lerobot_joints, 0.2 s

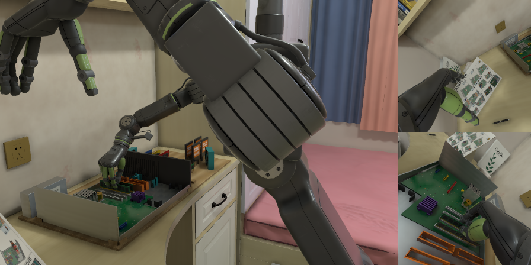R joints 72 35 -101 59 134 -46 -79, 550 -163 52, 0 7 -100, 21 97 7, 0, tips 14 42 123, 24 54 125, 6 54 125, -10 42 57, -21 42 52. L joints 88 104 -40 120 104 -96 21, 284 430 473, 0 -2 -100, -100 0 0, 96, tips 15 12 123, 21 -106 124, 4 -106 125, -13 -107 122, -28 -104 102. Torso joints 456. Base. Camera -53 852 531, 27 -93 -25, -96 -28 -1
{"right_j1.pos": 72.0, "right_j2.pos": 34.7, "right_j3.pos": -101.2, "right_j4.pos": 59.1, "right_j5.pos": 134.0, "right_j6.pos": -46.4, "right_j7.pos": -78.6, "right_grip.pos": 0, "right_thumb_x.pos": 14.4, "right_thumb_y.pos": 41.7, "right_thumb_z.pos": 122.8, "right_index_x.pos": 23.9, "right_index_y.pos": 53.7, "right_index_z.pos": 125.3, "right_middle_x.pos": 6.3, "right_middle_y.pos": 54.4, "right_middle_z.pos": 125.0, "right_ring_x.pos": -10.3, "right_ring_y.pos": 42.2, "right_ring_z.pos": 57.4, "right_little_x.pos": -21.3, "right_little_y.pos": 41.6, "right_little_z.pos": 52.0, "left_j1.pos": 88.0, "left_j2.pos": 103.9, "left_j3.pos": -39.5, "left_j4.pos": 119.8, "left_j5.pos": 104.3, "left_j6.pos": -95.8, "left_j7.pos": 21.3, "left_grip.pos": 100, "left_thumb_x.pos": 15.1, "left_thumb_y.pos": 12.0, "left_thumb_z.pos": 123.1, "left_index_x.pos": 21.1, "left_index_y.pos": -105.7, "left_index_z.pos": 124.2, "left_middle_x.pos": 4.0, "left_middle_y.pos": -106.2, "left_middle_z.pos": 125.3, "left_ring_x.pos": -12.5, "left_ring_y.pos": -106.9, "left_ring_z.pos": 121.5, "left_little_x.pos": -28.1, "left_little_y.pos": -104.4, "left_little_z.pos": 102.2, "t1.pos": 456.3, "forward.pos": 0.0, "left.pos": 0.0, "turn_left.pos": 0.0}

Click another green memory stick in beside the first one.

{"right_j1.pos": 71.0, "right_j2.pos": 33.5, "right_j3.pos": -102.9, "right_j4.pos": 56.6, "right_j5.pos": 135.5, "right_j6.pos": -46.1, "right_j7.pos": -80.6, "right_grip.pos": 0, "right_thumb_x.pos": 24.2, "right_thumb_y.pos": 90.7, "right_thumb_z.pos": 82.7, "right_index_x.pos": 16.5, "right_index_y.pos": 25.1, "right_index_z.pos": 108.3, "right_middle_x.pos": 3.8, "right_middle_y.pos": 27.8, "right_middle_z.pos": 107.1, "right_ring_x.pos": -10.0, "right_ring_y.pos": 43.0, "right_ring_z.pos": 55.6, "right_little_x.pos": -21.4, "right_little_y.pos": 41.5, "right_little_z.pos": 51.2, "left_j1.pos": 87.8, "left_j2.pos": 103.6, "left_j3.pos": -39.6, "left_j4.pos": 120.0, "left_j5.pos": 104.0, "left_j6.pos": -95.7, "left_j7.pos": 21.7, "left_grip.pos": 100, "left_thumb_x.pos": 15.1, "left_thumb_y.pos": 12.0, "left_thumb_z.pos": 123.1, "left_index_x.pos": 21.1, "left_index_y.pos": -105.6, "left_index_z.pos": 124.2, "left_middle_x.pos": 4.0, "left_middle_y.pos": -106.2, "left_middle_z.pos": 125.3, "left_ring_x.pos": -12.5, "left_ring_y.pos": -106.9, "left_ring_z.pos": 121.5, "left_little_x.pos": -28.1, "left_little_y.pos": -104.4, "left_little_z.pos": 102.2, "t1.pos": 457.4, "forward.pos": 0.0, "left.pos": 0.0, "turn_left.pos": 0.0}
